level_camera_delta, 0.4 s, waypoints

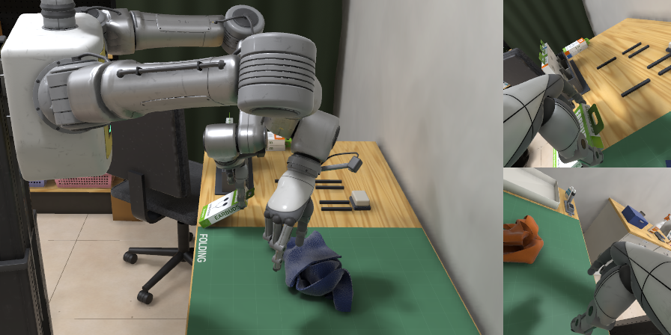R 86 623 947, -1 100 0, -54 -1 -84, 53, tips 11 4 134, 16 99 135, 7 47 80, -11 44 71. L -2 729 1373, 18 98 1, -3 2 -100, 54, tips 11 -5 134, 16 -102 135, 7 -47 73, -10 -45 64. Base. Camera 1636, 1 43 90, 100 -2 0

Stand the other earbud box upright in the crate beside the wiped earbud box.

R501500500500500500499t500500500i500499500m500500500r500500500 L462451504500499500486t500495501i500504501m500500501r500500501 B500500500
